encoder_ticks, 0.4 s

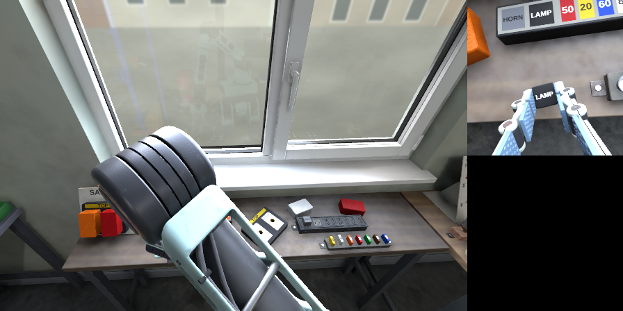R joints -69 46 -9 115 67 -11 150, 352 436 59, 41 22 -88, 43 -90 -2, 28. Torso joints 426. Base. Camera 5 154 777, 78 17 -60, 22 -98 0
1268,2575,1949,3359,2808,1927,3756,28,426,0,0,2048

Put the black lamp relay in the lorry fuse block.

1021,2533,1628,3399,2895,2133,3734,0,426,0,0,2048
